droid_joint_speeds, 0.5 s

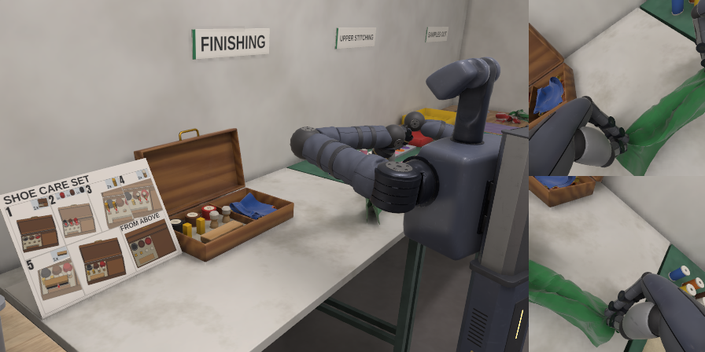R joints 66 60 -55 108 -100 78 -162, 517 -248 117, -19 3 -98, 88 46 -16, 0, tips 16 41 125, 25 49 125, 7 50 125, -10 43 56, -22 42 50. L joints 95 5 -90 108 68 -100 123, 430 -79 118, -11 -15 -98, -93 -34 16, 0, tips 15 -39 124, 24 -47 125, 6 -49 124, -10 -43 56, -22 -42 51. Torso joints 599. Base. Camera -630 1065 680, 79 -52 -33, -55 -84 3

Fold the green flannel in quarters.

[0.12, -0.03, 0.02, -0.04, 0.10, 0.20, 0.02, 1.00, 0.000, 0.000, 0.000, 0.000, 0.000, 0.000, 0.000, 0.000, 0.000, 0.000, 0.000, 0.000, 0.000, 0.000, 0.000, 0.14, 0.01, 0.03, -0.03, 0.22, 0.06, -0.01, 0.99, 0.000, 0.000, 0.000, 0.000, 0.000, 0.000, 0.000, 0.000, 0.000, 0.000, 0.000, 0.000, 0.000, 0.000, 0.000, 0.002, 0.000, 0.000, 0.000]
